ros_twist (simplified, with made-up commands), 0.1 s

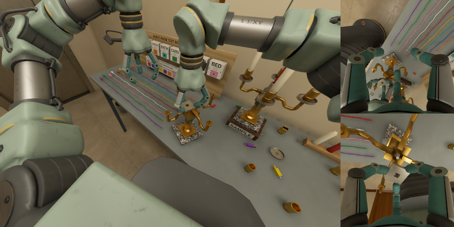R 398 114 210, -1 -5 -100, -64 -76 5, 44, tips 0 -29 137, 28 12 137, -27 13 137. L 413 309 278, 0 0 -100, 67 74 0, 67, tips 0 42 147, 36 -21 147, -36 -21 147. Base. Camera 98 38 498, 61 30 -73, 44 -90 0

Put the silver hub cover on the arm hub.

right_twist: {linear: {x: 0.034, y: -0.012, z: -0.006}, angular: {x: 0.00, y: 0.00, z: 0.00}}
right_gripper: {position: 0.029}
right_thumb: {thumb_x: 0.000, thumb_y: 0.000, thumb_z: 0.000}
right_index: {index_x: 0.000, index_y: 0.000, index_z: 0.000}
right_middle: {middle_x: 0.000, middle_y: 0.000, middle_z: 0.000}
left_twist: {linear: {x: 0.000, y: 0.000, z: 0.000}, angular: {x: 0.00, y: 0.00, z: 0.00}}
left_gripper: {position: 0.068}
left_thumb: {thumb_x: 0.000, thumb_y: 0.000, thumb_z: 0.000}
left_index: {index_x: 0.000, index_y: 0.000, index_z: 0.000}
left_middle: {middle_x: 0.000, middle_y: 0.000, middle_z: 0.000}
cmd_vel: {linear: {x: 0.000, y: 0.000}, angular: {z: 0.00}}
